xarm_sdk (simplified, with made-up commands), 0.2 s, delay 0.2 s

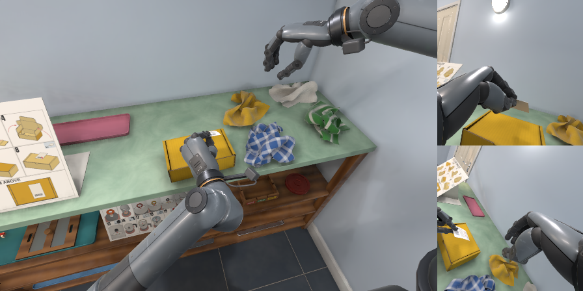R 569 -240 1156, 25 23 -94, 72 60 34, 18, tips 17 30 123, 25 64 125, 6 64 125, -14 64 121. L 531 -57 996, 87 -29 -40, -49 -64 -60, 0, tips 16 -39 123, 24 -49 124, 6 -44 65, -13 -42 58. Base. Camera 129 -16 1395, 67 -13 -73, -19 -98 0
right.set_servo_cartesian([569.3, -240.2, 1155.6, 160.4, -0.8, 130.2])
right.set_gripper_position(159)
right.move_thumb(16.8, 29.5, 123.3)
right.move_index(25.0, 63.9, 124.5)
right.move_middle(5.6, 64.2, 125.0)
right.move_ring(-14.1, 63.9, 121.3)
left.set_servo_cartesian([530.8, -57.2, 996.2, -124.1, -44.0, -83.1])
left.set_gripper_position(0)
left.move_thumb(16.1, -39.3, 123.5)
left.move_index(23.6, -49.0, 124.5)
left.move_middle(5.6, -44.2, 65.5)
left.move_ring(-13.5, -42.0, 57.7)
base.move(0.0, 0.0, 0.0)

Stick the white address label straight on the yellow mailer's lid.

right.set_servo_cartesian([568.9, -238.2, 1156.4, 160.4, -0.7, 130.1])
right.set_gripper_position(154)
right.move_thumb(17.0, 30.1, 123.8)
right.move_index(25.0, 64.2, 124.3)
right.move_middle(5.6, 63.9, 124.5)
right.move_ring(-13.6, 63.9, 121.3)
left.set_servo_cartesian([530.6, -55.2, 996.7, -124.0, -44.0, -83.1])
left.move_thumb(19.6, -46.4, 122.1)
left.move_index(23.6, -42.9, 122.4)
left.move_middle(5.6, -44.2, 65.6)
left.move_ring(-13.6, -42.0, 57.6)
base.move(0.6, 0.0, 0.0)
